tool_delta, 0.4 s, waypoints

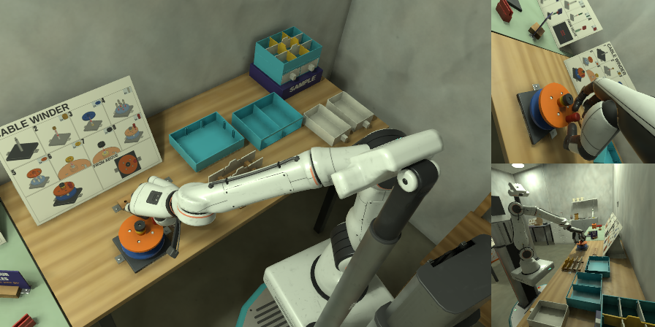R -172 1046 656, 3 95 32, -94 -8 34, 16, tips 22 41 154, 28 93 157, 9 63 95, -14 60 83, -31 57 75. Base. Camera 1913, 6 77 64, 100 -7 0

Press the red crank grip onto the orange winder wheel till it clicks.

R499500497500500500499t502500501i497500500m500499510r500496507l501500505 B501500500
